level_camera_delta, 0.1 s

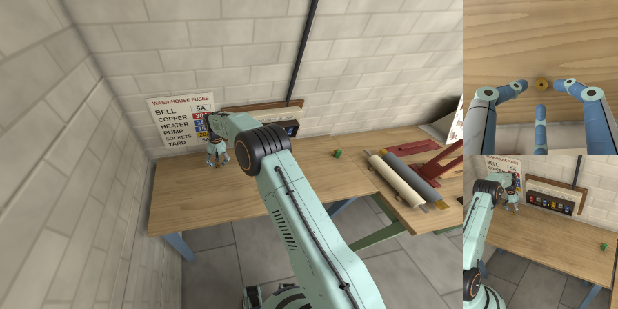R -73 663 547, 0 100 0, -92 0 40, 46, tips 0 -31 147, 27 16 147, -27 15 146. Base. Head -3 48. Camera 1535, 0 75 67, 100 0 0

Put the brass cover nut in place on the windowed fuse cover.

R499512500500500500500t500500500i500500500m500500500
